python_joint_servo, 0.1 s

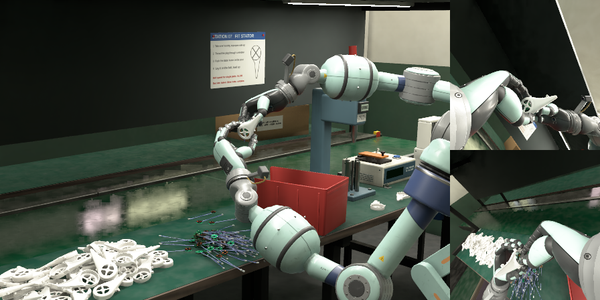R joints 98 -4 -87 59 -80 44 -107, 602 266 272, -32 75 -58, 95 22 -24, 0, tips 15 40 123, 17 53 125, 7 45 62, -10 43 56. L joints 17 22 8 97 137 -32 -17, 597 283 265, 32 -87 38, -75 -48 -46, 33, tips 16 -19 124, 24 -67 125, 7 -67 125, -10 -43 56. Torso joints 276. Camera -509 1371 539, 72 -67 -20, -68 -73 0
right.servo_j([1.718, -0.064, -1.521, 1.022, -1.399, 0.760, -1.871])
right.gripper.move(0.000)
right.move_thumb(0.015, 0.040, 0.123)
right.move_index(0.017, 0.053, 0.125)
right.move_middle(0.007, 0.045, 0.062)
right.move_ring(-0.010, 0.043, 0.056)
left.servo_j([0.296, 0.379, 0.147, 1.696, 2.384, -0.559, -0.304])
left.gripper.move(0.033)
left.move_thumb(0.016, -0.019, 0.124)
left.move_index(0.024, -0.067, 0.125)
left.move_middle(0.007, -0.067, 0.125)
left.move_ring(-0.010, -0.043, 0.056)
torso.move(0.276)

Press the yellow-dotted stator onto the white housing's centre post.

right.servo_j([1.718, -0.059, -1.519, 1.024, -1.398, 0.762, -1.874])
right.move_thumb(0.016, 0.049, 0.120)
right.move_index(0.018, 0.045, 0.122)
left.servo_j([0.297, 0.379, 0.146, 1.696, 2.384, -0.558, -0.303])
left.gripper.move(0.018)
left.move_thumb(0.018, -0.040, 0.120)
left.move_index(0.022, -0.057, 0.123)
left.move_middle(0.007, -0.058, 0.122)
